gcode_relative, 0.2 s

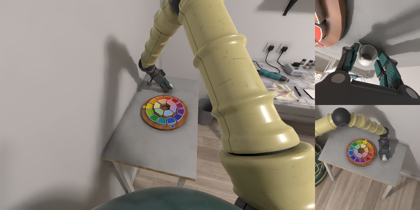R 843 -320 33, -1 -59 -81, 100 -2 0, 54. Base. Camera 128 -25 609, 68 -22 -70, -30 -95 0

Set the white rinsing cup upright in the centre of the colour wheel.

G91 G1 X-0.4 Y0.8 Z0.0 A-1.2 B0.3 C0.0 S54.3
